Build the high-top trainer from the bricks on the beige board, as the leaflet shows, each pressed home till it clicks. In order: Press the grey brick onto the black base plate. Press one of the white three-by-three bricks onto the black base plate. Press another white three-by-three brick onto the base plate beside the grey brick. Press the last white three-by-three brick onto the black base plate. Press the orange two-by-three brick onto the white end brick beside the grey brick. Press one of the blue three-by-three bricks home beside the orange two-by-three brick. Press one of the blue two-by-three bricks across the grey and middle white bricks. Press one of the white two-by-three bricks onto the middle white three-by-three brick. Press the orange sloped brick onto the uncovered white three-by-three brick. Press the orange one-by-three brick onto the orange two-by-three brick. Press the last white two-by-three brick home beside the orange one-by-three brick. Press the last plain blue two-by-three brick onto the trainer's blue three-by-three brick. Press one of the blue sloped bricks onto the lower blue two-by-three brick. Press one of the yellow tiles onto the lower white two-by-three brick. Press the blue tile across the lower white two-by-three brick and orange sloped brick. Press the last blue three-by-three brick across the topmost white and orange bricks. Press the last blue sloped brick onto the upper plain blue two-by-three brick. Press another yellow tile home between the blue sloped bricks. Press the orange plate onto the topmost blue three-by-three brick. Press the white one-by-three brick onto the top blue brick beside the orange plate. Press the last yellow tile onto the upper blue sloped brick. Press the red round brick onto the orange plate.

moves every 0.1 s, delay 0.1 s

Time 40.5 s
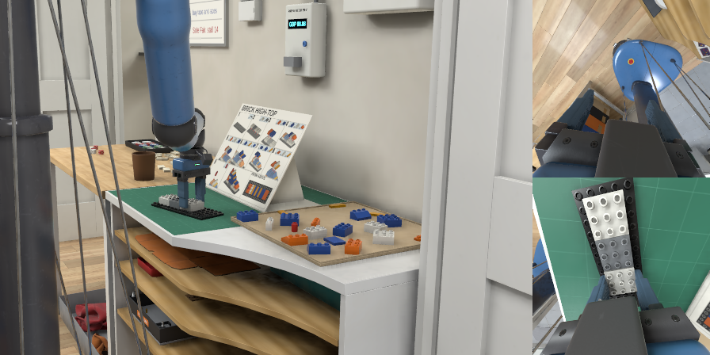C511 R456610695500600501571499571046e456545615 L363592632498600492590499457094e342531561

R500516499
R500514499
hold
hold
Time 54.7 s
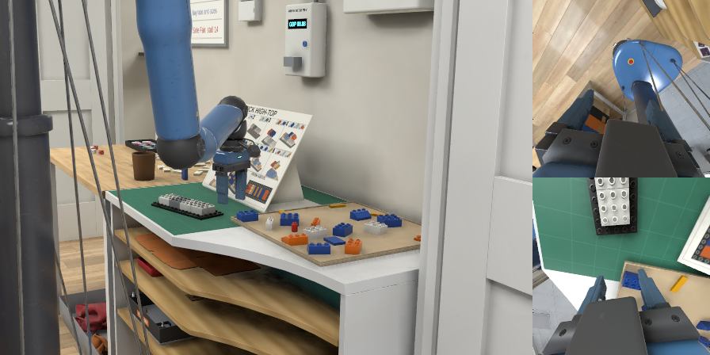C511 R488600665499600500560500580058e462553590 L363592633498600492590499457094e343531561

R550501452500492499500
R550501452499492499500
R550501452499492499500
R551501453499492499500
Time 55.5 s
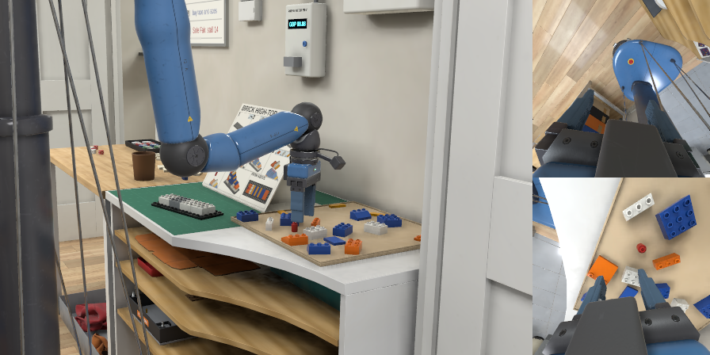C511 R534600621499600501538499592058e468554580 L363592633498600492590498457094e343531561

R546503457499493499500
R538505465499494499500
R528507474499495499500
R516507484
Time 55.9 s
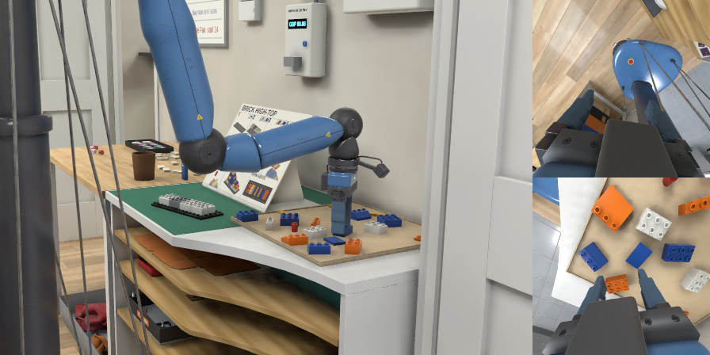C511 R552602605500600500528500596058e478552580 L363592633498600492590499457094e343531561

R507505493
R502503498
R501501500500500500500
hold
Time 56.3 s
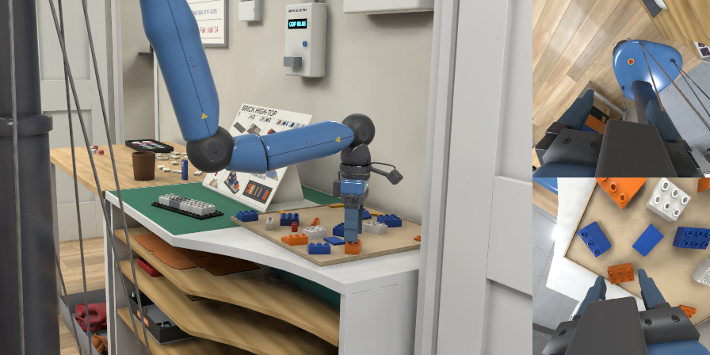C511 R555604602500600500527500596058e479552580 L363592633498600492590499457094e342531561

R500500500
hold
hold
R501506499
R501512499
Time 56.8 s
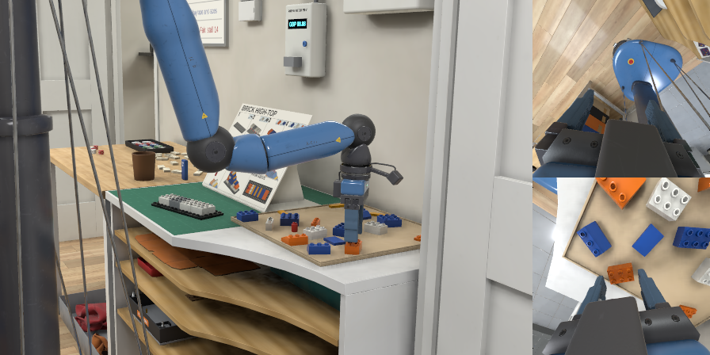C511 R556604602500600500527500596058e479552580 L363592633498600492590499457094e342531561

R501514499
R500513499
R500508499
R500502500
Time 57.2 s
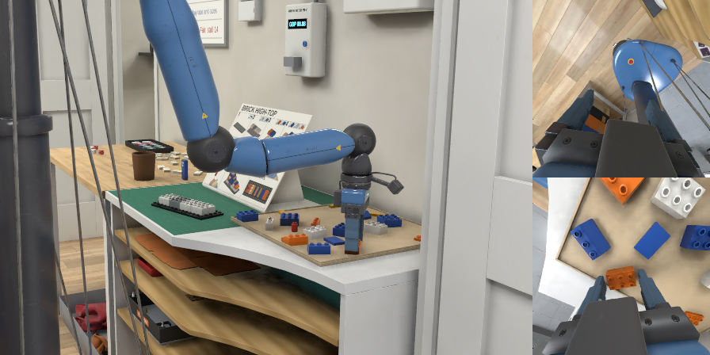C511 R556610601500600500527500596058e479552580 L363592633498600492590499457094e342531561

hold
R500499500500500500460
R500500500500500500460
R500500500500500500460
hold
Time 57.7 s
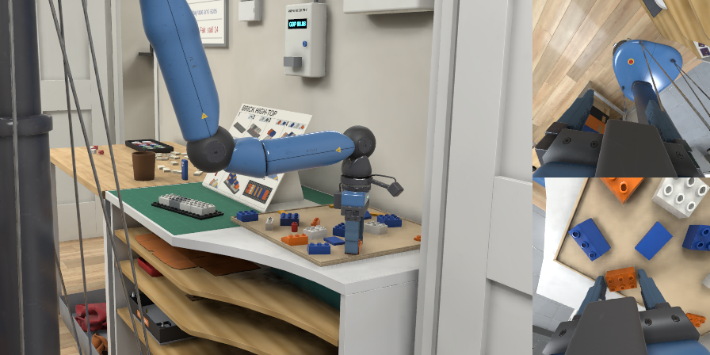C511 R556610601500600500527500596047e479552580 L363592633498600492590499457094e342531561

R499500500500500500460
R500500500500500500490
R500499500500500500490
R500497500500500500490
R500494500
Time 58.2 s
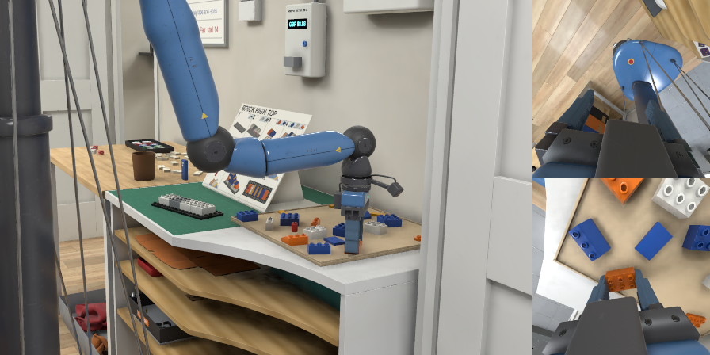C511 R556610601500600500527500596046e479552580 L363592633498600492590499457094e342531561

R500488500
R500483500
R500481500
R500482500
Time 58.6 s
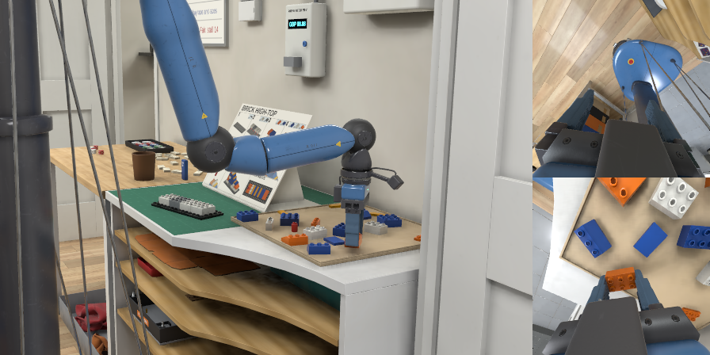C511 R556606601500600500527500596046e479552580 L363592633498600492590499457094e342531561

R500487500
R500492500
R500496500
hold
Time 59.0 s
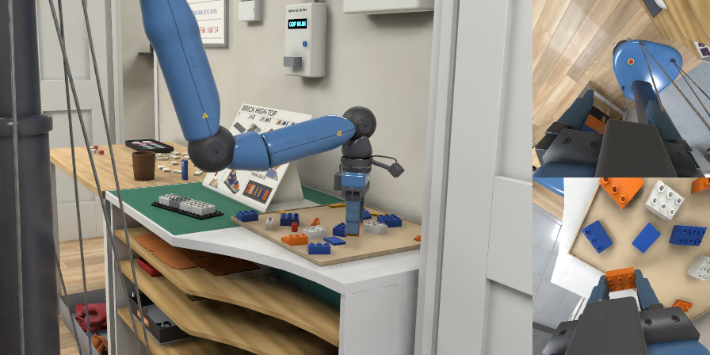C511 R556600601500600500527500596046e480552580 L363592633498600492590499457094e342531561

hold
R495500505
R488500512500501500500
R478500521500503500500
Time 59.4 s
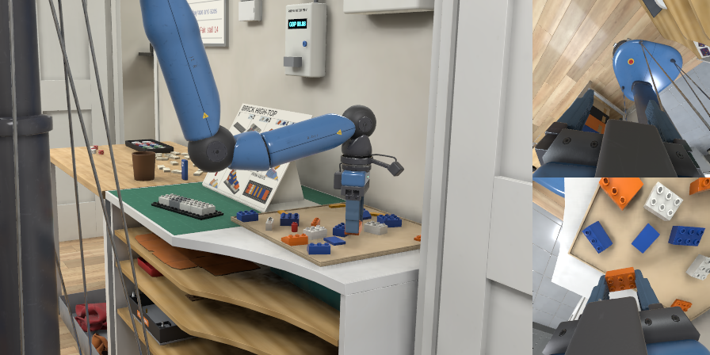C511 R554599603500600500527500596046e478552580 L363592633498600492590499457094e342531561

R469499530500504500500
R461499538500505500500
R455500543500505500500
R454500544501506500500
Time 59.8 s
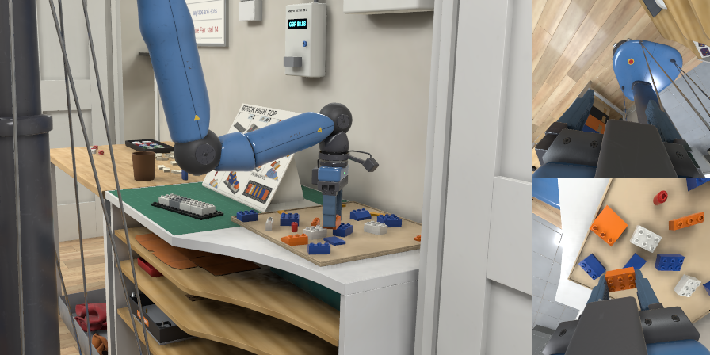C511 R539599617500600499534501594046e468554580 L363592633497600492590499457094e342531561

R454500545501506501500
R454500545501506501500
R454501545500506501500
R454500545500506501500
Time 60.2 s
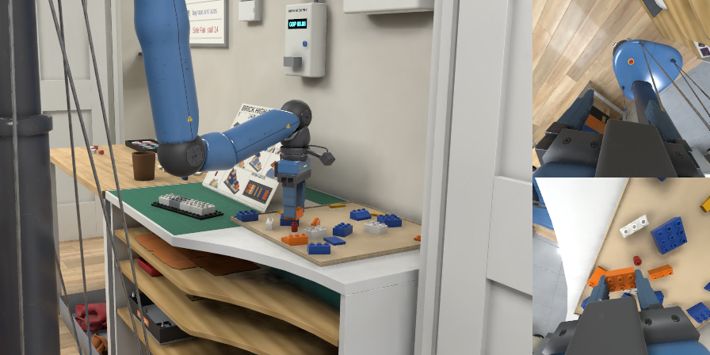C511 R519599636501600499542500591046e463555581 L363592633497600492590499457094e342531561

R454500546501506501500
R454500546501506500500
R454500546501505500500
R453500546501505501500
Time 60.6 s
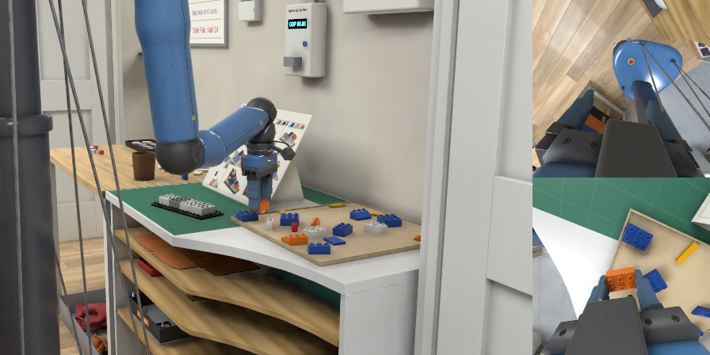C511 R501599653501600499549500587046e463554584 L363592633497600492590499457094e342531561

R454500546501506501500
R454499546500506501500
R454499546500506501500
R454500546501506501500
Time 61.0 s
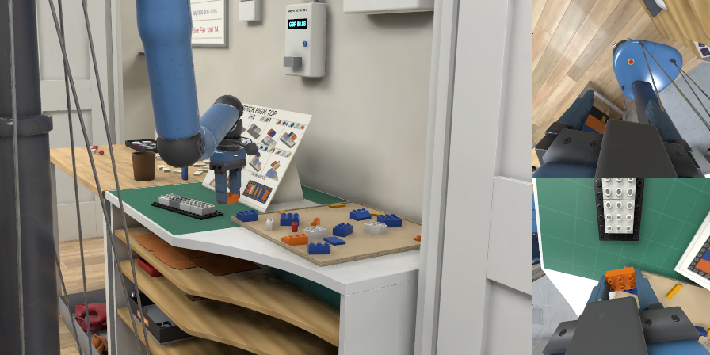C511 R478600675500600499557500582046e461551600 L363592633497600492590499457094e342531561

R454500546501506500500
R454499546501506500500
R454499546501506501500
R455500545500506501500
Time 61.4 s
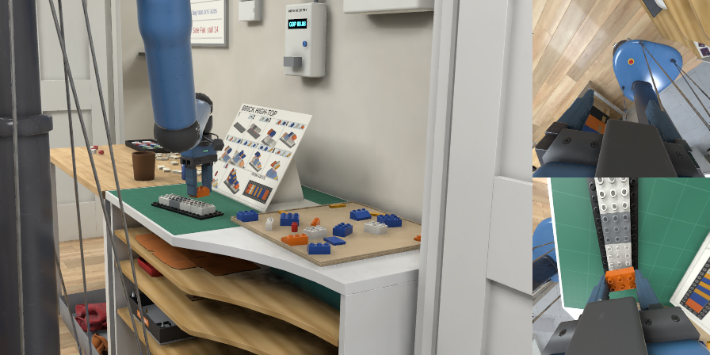C511 R460600692501600500564500577046e457546612 L363592633497600492590499457094e342531561

R458501542500505500500
R467504534501504500500
R476506525501503501500
R487506514501502501500
